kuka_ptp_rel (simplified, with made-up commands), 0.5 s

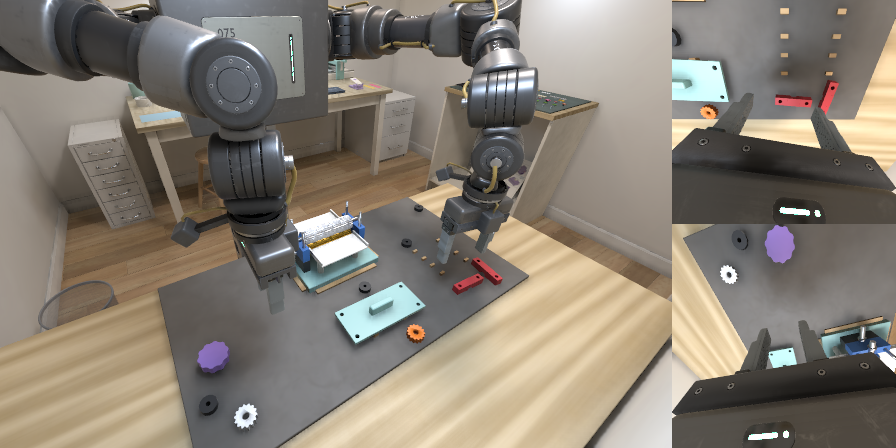R joints 103 18 -113 88 -72 13 70, 568 -165 141, 0 -1 -100, -100 0 0, 40. L joints 98 18 -115 73 -71 14 135, 614 210 99, -1 0 -100, 18 98 0, 81. Torso joints 770. Base. Camera 880 -238 497, -69 41 -59, 50 87 1

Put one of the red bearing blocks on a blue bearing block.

L: PTP_REL {A1 -2.17, A2 -0.65, A3 -0.44, A4 -6.00, A5 0.56, A6 0.60, A7 0.61}
